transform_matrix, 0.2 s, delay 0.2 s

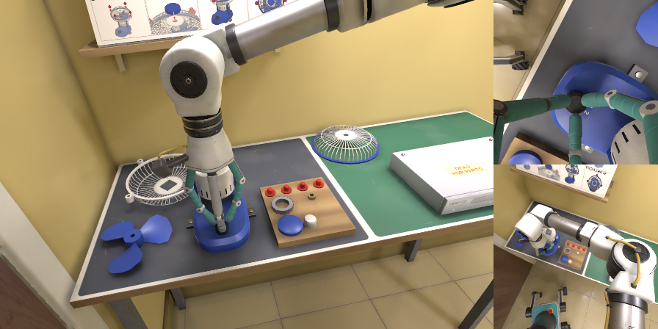R 539 -100 58, 1 0 -100, 89 -45 1, 16, tips 0 -14 200, 12 7 200, -13 7 199. Base. Camera 182 62 454, 69 -45 -57, -59 -80 -8
matrix: 0.448 0.894 0.006 0.539 0.894 -0.448 -0.001 -0.100 0.001 0.006 -1.000 0.058; gripper: 0.016; thumb: 0.000 -0.014 0.200; index: 0.012 0.007 0.200; middle: -0.013 0.007 0.199
base: 0.000 0.000 0.000

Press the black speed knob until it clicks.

matrix: 0.448 0.894 0.001 0.539 0.894 -0.448 0.003 -0.102 0.004 -0.001 -1.000 0.038; gripper: 0.000; thumb: 0.000 -0.010 0.198; index: 0.008 0.005 0.198; middle: -0.008 0.005 0.198
